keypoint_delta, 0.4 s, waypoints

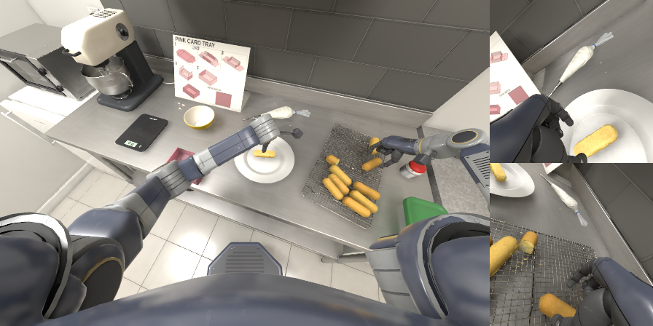R 527 557 366, 0 100 0, -45 0 89, 27, tips 21 16 125, 21 76 126, 5 40 63, -10 38 59, -21 38 54. L 78 546 432, 0 100 0, -8 0 -100, 29, tips 15 -16 124, 15 -77 126, 6 -43 74, -10 -40 66, -22 -39 60. Base. Head 0 58. Camera 640, 0 85 53, 100 0 0

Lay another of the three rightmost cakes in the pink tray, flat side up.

R499499500497500504501500496t500500500i500499500m500500500r500500500l501500500 L502562497502502513501499504t500500500i500500500m500500500r500501499l500500499 B500500500
